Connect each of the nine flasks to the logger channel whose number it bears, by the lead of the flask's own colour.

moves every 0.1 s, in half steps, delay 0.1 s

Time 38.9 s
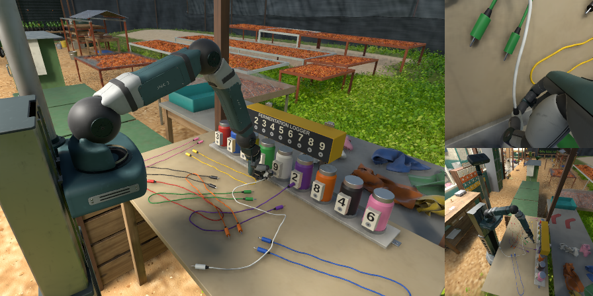C527 R553658489583556501450573547000t520534607i518558608m506540564e489530450

R500498500490494510500
R500500500492494506500
R505500504495496503500
R507500507
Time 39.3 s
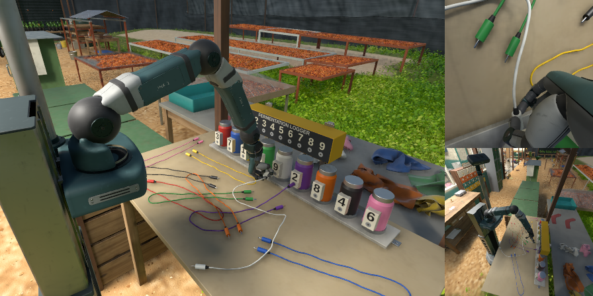C527 R552658489579561500443573539000t520534607i518558608m506540564e489531450

R507500507
R506500505
R508500504
R506500505
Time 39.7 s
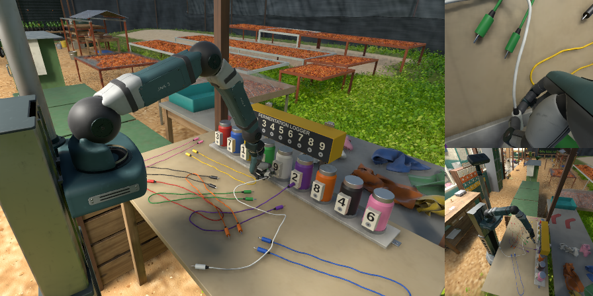C527 R554658491578562500443573538000t520534607i518558608m506540564e490532450

hold
hold
hold
R509498506
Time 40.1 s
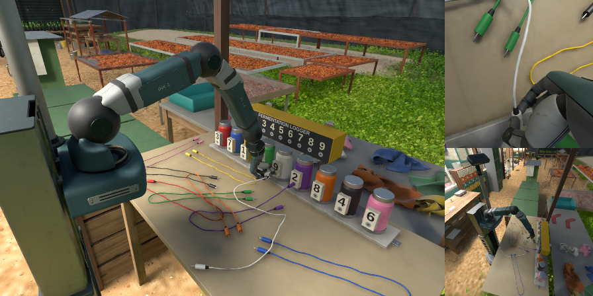C527 R554658491578562500443573538000t521534607i518558608m506540564e490533451

R511498509
R515498511
R519498513
R519498513500500500500
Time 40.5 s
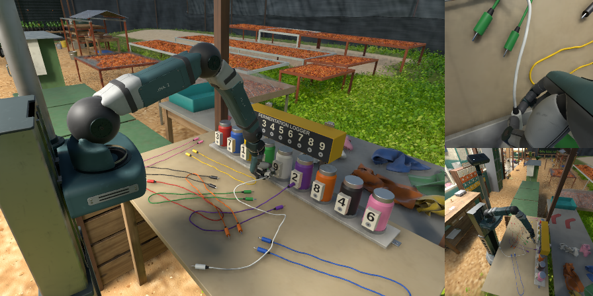C527 R554658491578562500442573538000t522534606i519558607m506540564e490533451

R522498514
R525498514
R521498512500500500500
R513498508
